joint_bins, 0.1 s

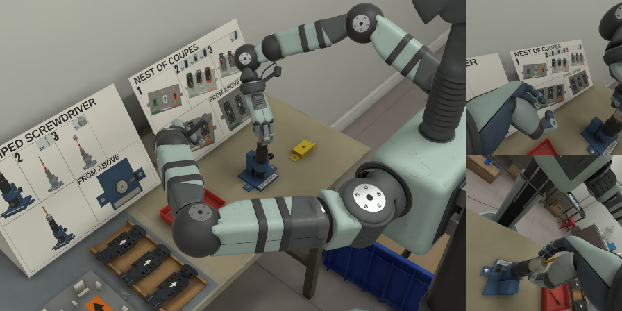R joints 117 -2 32 66 -10 -79 -118, 478 3 159, 0 1 -100, -88 48 0, 34, tips 13 16 105, 20 63 105, 6 62 105, -8 34 56. L joints 103 61 76 100 31 -15 -34, 552 163 209, -13 -70 -71, -99 17 1, 8, tips 14 -25 90, 15 -54 91, 5 -37 62, -8 -34 55. Torso joints 714. Base. Camera -213 866 1114, 50 -54 -68, -73 -68 1

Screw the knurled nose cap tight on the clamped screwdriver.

123 114 117 111 112 106 108 107 128 128 128 128 128 128 128 128 128 128 128 128 128 128 128 128 128 128 128 25 128 128 128 128 128 128 128 128 128 128 128 128 128 128 128 128
